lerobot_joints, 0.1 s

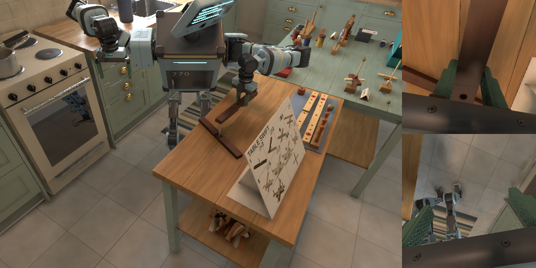R joints 26 127 31 116 132 -91 39, 386 -332 1067, 0 0 -100, 0 -100 0, 110. L joints 141 61 -92 133 -75 94 29, 381 249 917, 0 1 -100, 68 73 0, 33. Torso joints 308. Base. Camera 1442 -34 1661, -74 6 -67, 5 100 3
{"right_j1.pos": 26.3, "right_j2.pos": 127.4, "right_j3.pos": 31.1, "right_j4.pos": 115.6, "right_j5.pos": 132.2, "right_j6.pos": -90.6, "right_j7.pos": 38.8, "right_grip.pos": 100, "left_j1.pos": 140.8, "left_j2.pos": 61.1, "left_j3.pos": -92.1, "left_j4.pos": 132.6, "left_j5.pos": -74.8, "left_j6.pos": 94.3, "left_j7.pos": 29.0, "left_grip.pos": 30, "t1.pos": 308.0, "forward.pos": 0.0, "left.pos": 0.0, "turn_left.pos": 0.0}

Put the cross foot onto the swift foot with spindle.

{"right_j1.pos": 26.4, "right_j2.pos": 127.3, "right_j3.pos": 31.1, "right_j4.pos": 115.7, "right_j5.pos": 132.3, "right_j6.pos": -90.6, "right_j7.pos": 38.8, "right_grip.pos": 100, "left_j1.pos": 139.6, "left_j2.pos": 51.3, "left_j3.pos": -91.8, "left_j4.pos": 127.3, "left_j5.pos": -75.6, "left_j6.pos": 92.4, "left_j7.pos": 27.6, "left_grip.pos": 0, "t1.pos": 307.7, "forward.pos": -0.1, "left.pos": 0.0, "turn_left.pos": 0.0}
